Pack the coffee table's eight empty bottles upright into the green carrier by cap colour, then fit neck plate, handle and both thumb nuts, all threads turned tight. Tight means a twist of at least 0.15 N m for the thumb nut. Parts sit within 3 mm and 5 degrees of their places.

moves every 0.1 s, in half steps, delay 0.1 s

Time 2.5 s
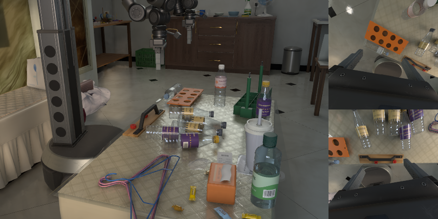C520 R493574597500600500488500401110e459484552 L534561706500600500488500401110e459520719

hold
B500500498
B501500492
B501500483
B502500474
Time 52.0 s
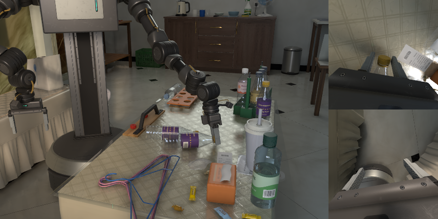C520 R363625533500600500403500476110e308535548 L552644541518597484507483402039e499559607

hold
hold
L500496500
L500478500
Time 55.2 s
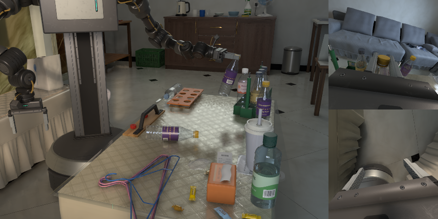C520 R363625533500600500403500476110e308535548 L599572655591504459459500409030e489557723

L562490520487494470500
L558504501490496475500
L546512490493496483500
L526506491
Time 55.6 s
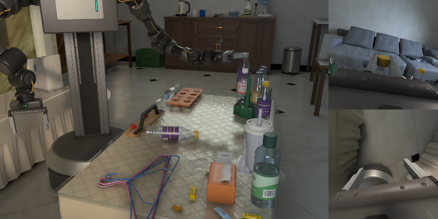C520 R363625533500600500403500476110e308535548 L610572657591485462461500408030e493563714

hold
L499500499500500500500
hold
hold
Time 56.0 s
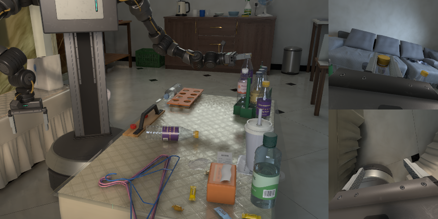C520 R363625533500600500403500476110e308535548 L612572656591483463462500407030e495565709

hold
hold
L502516494501500499500
L503534487
L503546487503500500500
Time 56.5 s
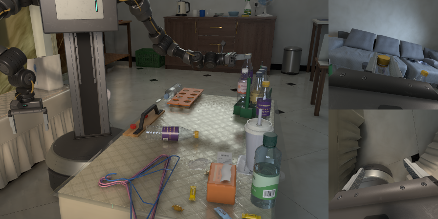C520 R363625533500600500403500476110e308535548 L612575655591482463462501407030e496566706

L502550494503500500500
L500550497
L499548499
L500540500
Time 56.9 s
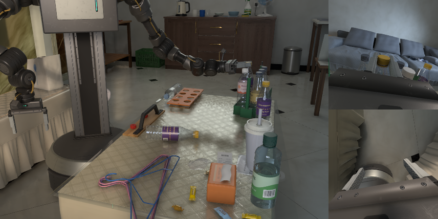C520 R363625533500600500403500476110e308535548 L613585653591482462462502407030e496570700

L500528500
L500512500
hold
hold
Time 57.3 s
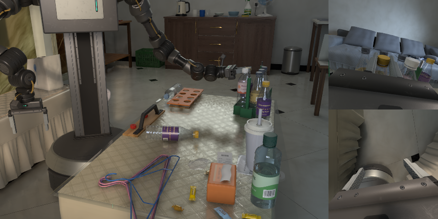C520 R363625533500600500403500476110e308535548 L613590653591483462462502407030e496571698

L500500500500500500515
hold
hold
hold
hold
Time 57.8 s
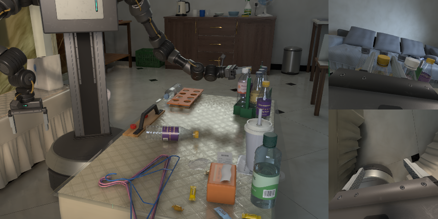C520 R363625533500600500403500476110e308535548 L613590653591483462462502407045e496571698

hold
L493492502501502501500
L483480504506502505500
L469470505512504508500
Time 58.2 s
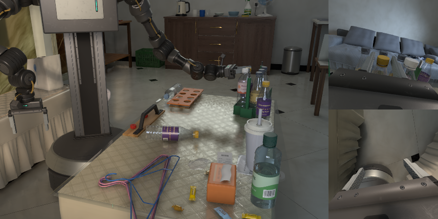C520 R363625533500600500403500476110e308535548 L611589654591485461461503408045e495569702

L456464501515508510500e481458582
L446468492519510514500
L437474481522512517500
L427484470525514517500
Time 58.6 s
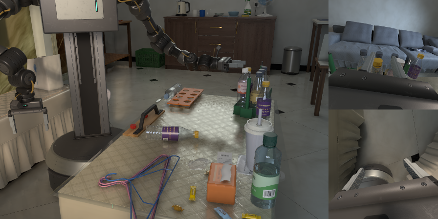C520 R363625533500600500403500476110e308535548 L602583653590498455456510411045e492562715

L424494462527514518500
L422506455528516520500
L422516450528516520500
L420526448529516518500
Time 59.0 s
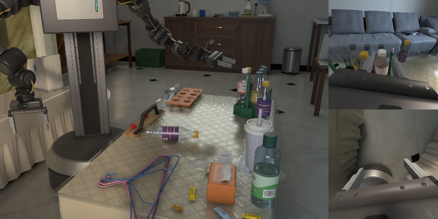C520 R363625533500600500403500476110e308535548 L583583643582522447443522421045e489551728

L420534448529518518500e518474513
L420540451528518520500e523476507
L422542452527518518500e527484500
L424544457528518517500
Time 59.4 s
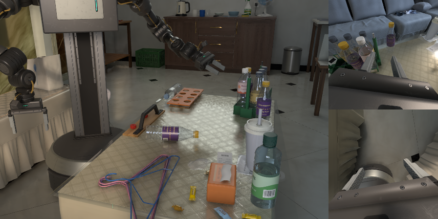C520 R363625533500600500403500476110e308535548 L568590634572541445432528432045e492547730

L424546462529518518500
L426548469529518518500
L426548475529520515500
L427548480529520515500
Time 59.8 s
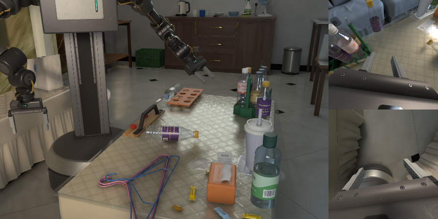C520 R363625533500600500403500476110e308535548 L552600627559561447421532449045e498546728

L427548489529518515500
L429544499529518515500
L430544507529520515500
L432542517529520515500
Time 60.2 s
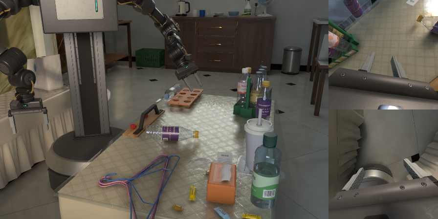C520 R363625533500600500403500476110e308535548 L536610625545577455411533468045e505544724

L435538525529518515500
L437536538531518514500
L439534548531520514500
L441530557532520512500
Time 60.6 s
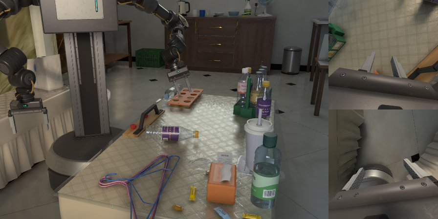C520 R363625533500600500403500476110e308535548 L522618632532589468405529487045e517538719

L443526567532518512500
L448522580532518512500
L450518589533518511500
L452514599533518511500
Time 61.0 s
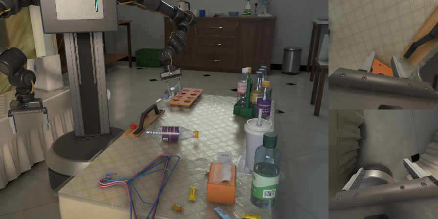C520 R363625533500600500403500476110e308535548 L510623649521597489403522509045e530530709

L457512606533516511500
L462510613535516509500
L466506614535516509500
L471506611533516508500
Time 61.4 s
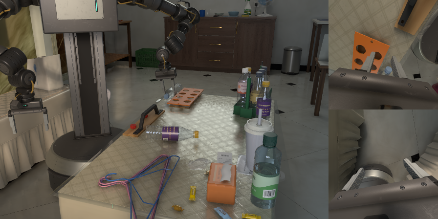C520 R363625533500600500403500476110e308535548 L503625669515599508404513524045e533527707

L478510606534516506500
L485514586530512505500
L494516556523508504500
L497512527516506503500
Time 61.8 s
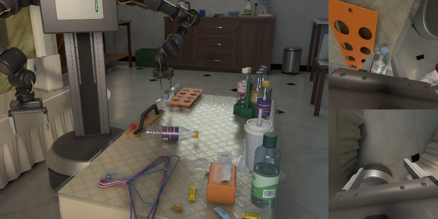C520 R363625533500600500403500476110e308535548 L499627689513595528407503536045e533529706

L499506510
hold
hold
hold
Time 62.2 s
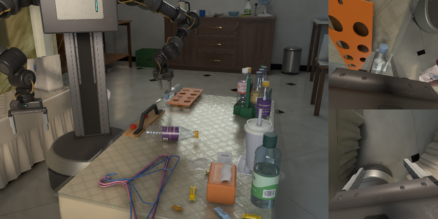C520 R363625533500600500403500476110e308535548 L499628691513594532407500538045e532532705

L500516503
L502532507500502500500
L502542510
L503544508
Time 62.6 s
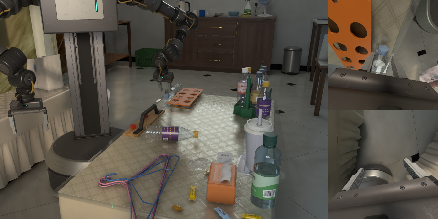C520 R363625533500600500403500476110e308535548 L499632692513594532408500538045e530533706

L505544510
L505540507
L503530505
L502520504
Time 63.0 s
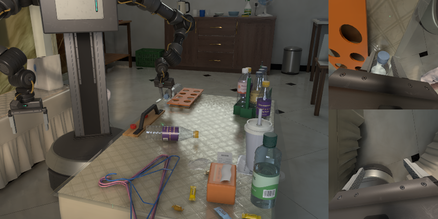C520 R363625533500600500403500476110e308535548 L500642694513594532408500538045e526536710

L500510503
hold
hold
L500498500500502500482
hold
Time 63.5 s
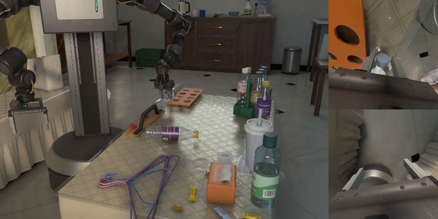C520 R363625533500600500403500476110e308535548 L500644694513594532408500538045e525536711

L500500500
hold
L500498500500498500500
L500482500
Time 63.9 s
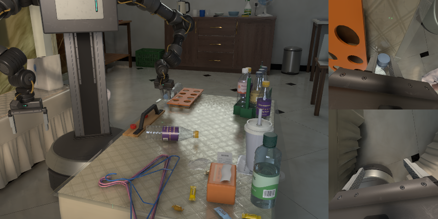C520 R363625533500600500403500476110e308535548 L500643695513594532408500539030e525536711

L500466497499494501497
L501462490498486506500
L505464483495476509500
L512466471494470510500
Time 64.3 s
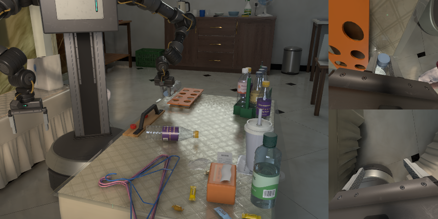C520 R363625533500600500403500476110e308535548 L500638694510594532406498534030e528532710

L519466458494468510500
L526466443493466507500
L536466433493464505500
L545468425493462502500
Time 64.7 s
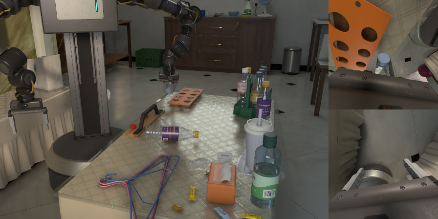C520 R363625533500600500403500476110e308535548 L504630685497596528401493511030e536524704

L553470422493462499500
L560470420493464496500
L567468421492464491500
L571468426492466488500e518470468
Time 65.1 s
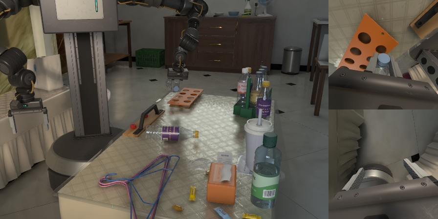C520 R363625533500600500403500476110e308535548 L516623666490598520402494481030e544513693

L578466430492466485500e517466472
L581466438490468484500e509474487
L583464445490470481500e499494504
L584464457492472479500e490514523
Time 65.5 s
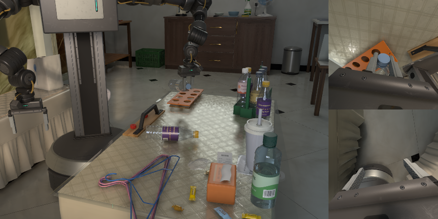C520 R363625533500600500403500476110e308535548 L531616653496599513408502460030e547508689

L586464466489472477500e485520529
L588462476488474474500e485516529
L586460488490476472500
L586460496488478471500
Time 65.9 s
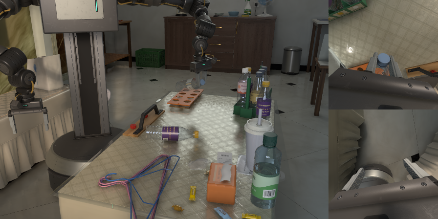C520 R363625533500600500403500476110e308535548 L549609645511599505420512441030e544511695

L587460505485478471500
L586458512485480471500
L586458520484482470500
L585458527484484470500e452542557
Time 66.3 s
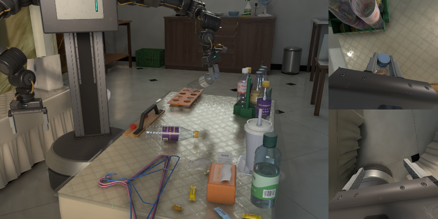C520 R363625533500600500403500476110e308535548 L567600645530595499434520427030e539515704

L586458533482484468500e444552557
L585458540482484468500e432572550
L582458546482486468500e422588540
L581460550481486470500e424576537
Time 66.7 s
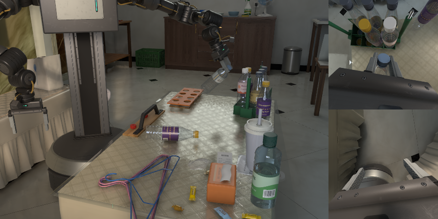C520 R363625533500600500403500476110e308535548 L586590652550586492448522417030e528526715

L583460554480488469500e434550535
L586460557480488469500e445532532
L587460561478490467500e453526523
L589462563477490469500e464524514
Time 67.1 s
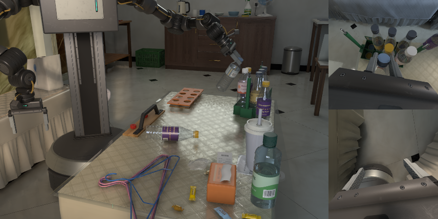C520 R363625533500600500403500476110e308535548 L604582663568572486461519410030e515537722

L590468561477492469500e477522501
L594474557477492469500e492522488
L595484549477492469500e510522474
L591496533479494473500e527522460
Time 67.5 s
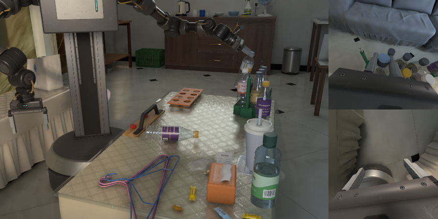C520 R363625533500600500403500476110e308535548 L626575678584550479472508404030e511542721

L586506515482496478500
L568510496488498484500
L546514487494498489500
L525508490
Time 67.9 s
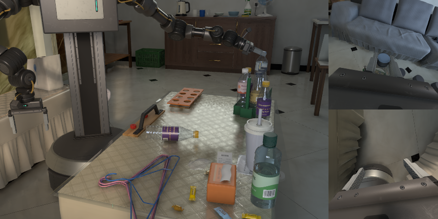C520 R363625533500600500403500476110e308535548 L642576680590536477475500403030e519545711

hold
L500500497
hold
hold
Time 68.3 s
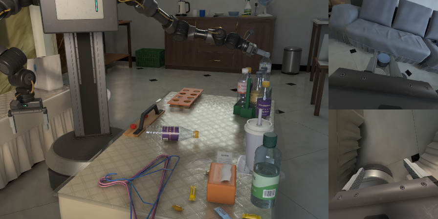C520 R363625533500600500403500476110e308535548 L644577679591534477475500403030e520545709

hold
hold
L500500497
hold
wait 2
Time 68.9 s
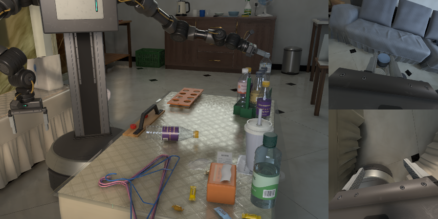C520 R363625533500600500403500476110e308535548 L644577679591534477475500403030e520545709

L502516494500500497500
L505534488498500496500
L504546490498500496500
L502548494
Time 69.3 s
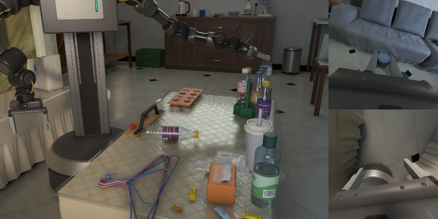C520 R363625533500600500403500476110e308535548 L645582677592532477475500403030e520547707

L499550499
L499546499
L500538500
L500526500
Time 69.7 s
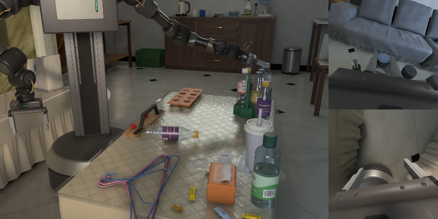C520 R363625533500600500403500476110e308535548 L645593677592532477475500403030e521551700

L500512500
hold
L500500500
hold
L499500501500500500516
hold
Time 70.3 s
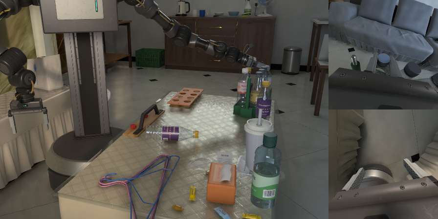C520 R363625533500600500403500476110e308535548 L645595677592532477475500403030e521552699

hold
L500500500
hold
hold
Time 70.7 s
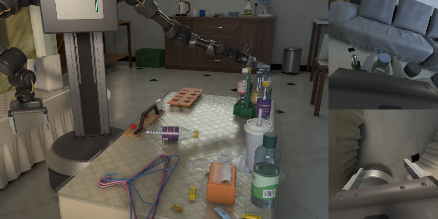C520 R363625533500600500403500476110e308535548 L645595677592532477475500403046e521552699

L497496500
L489484501
L476470503
L465454501
L456444496
